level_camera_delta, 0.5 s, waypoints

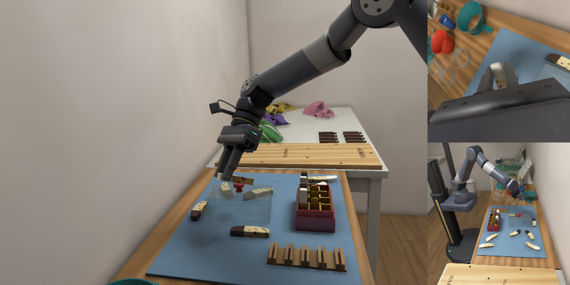R -1 286 730, -46 77 -45, -51 19 84, 25. Base. Camera 463, -2 27 96, 100 8 0

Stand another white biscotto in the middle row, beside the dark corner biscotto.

R602412533479511563498 B500500500
